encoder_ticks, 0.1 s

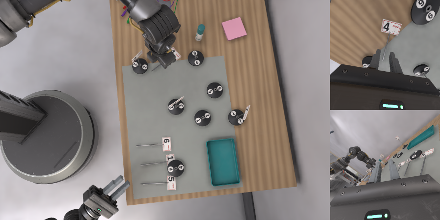R joints 52 4 -79 67 1 24 -93, 573 206 110, 17 97 15, 82 -6 -57, 22. L joints 90 80 -99 91 -81 0 -2, 397 613 45, 0 0 -100, 98 -22 0, 26. Torso joints 736. Camera 623 359 1037, -10 12 -99, 78 63 0
2636,2088,1154,2806,2065,2326,995,22,3071,2957,927,3086,1121,2045,2031,26,736

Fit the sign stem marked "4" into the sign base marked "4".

2636,2088,1154,2805,2065,2326,995,22,3058,2955,924,3080,1137,2044,2027,20,736
